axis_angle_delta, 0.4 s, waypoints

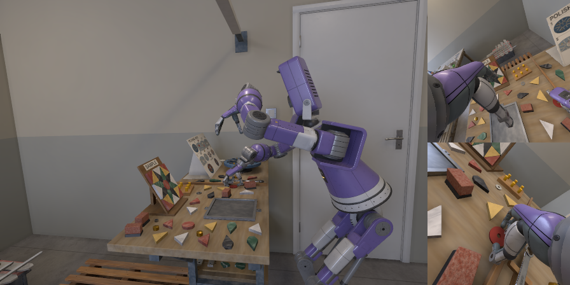R 469 -236 -1, 0 0 -100, 99 13 0, 28, tips 17 17 107, 16 76 107, 6 44 74, -10 40 66. L 478 -78 343, 0 0 -100, -100 0 0, 96, tips 15 12 123, 21 -106 124, 4 -106 125, -13 -107 122. Base. Camera 482 1190 480, 6 -99 -15, -100 -5 -5

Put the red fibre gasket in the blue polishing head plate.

right position: 0.0 0.0 -0.2; rotation: 0.16 -0.89 0.43 0.1; gripper: 2.1; thumb: -0.1 0.5 -0.1; index: 0.1 -0.5 -0.1; middle: 0.0 0.0 -0.2; ring: 0.0 0.0 -0.2
left position: 0.0 0.0 0.0
base: 0.0 0.0 0.0
